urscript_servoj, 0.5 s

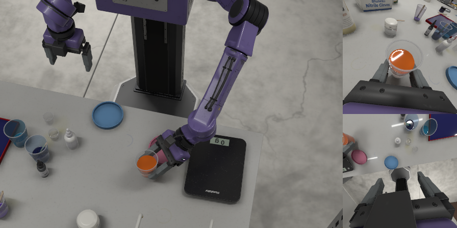R joints 152 -2 28 66 23 -107 60, 533 -80 300, 0 0 -100, 0 -100 0, 94. L joints 123 29 23 78 40 -33 96, 689 179 72, 50 -63 -59, -76 -65 5, 53. Torso joints 733. Camera 1302 386 1359, -53 -12 -84, -23 97 1
servoj([2.6492, -0.0324, 0.4874, 1.1499, 0.3963, -1.8647, 1.0494]) # right
rq_move(0) # right
servoj([2.1405, 0.5036, 0.4079, 1.3677, 0.7049, -0.5738, 1.6768]) # left
rq_move(111) # left
set_torso([0.733])

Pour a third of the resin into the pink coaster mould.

servoj([2.6507, -0.0322, 0.4873, 1.1520, 0.3950, -1.8625, 1.0487]) # right
servoj([2.4278, 0.6424, 0.2183, 1.7977, 0.6853, -0.5845, 1.7673]) # left
rq_move(116) # left
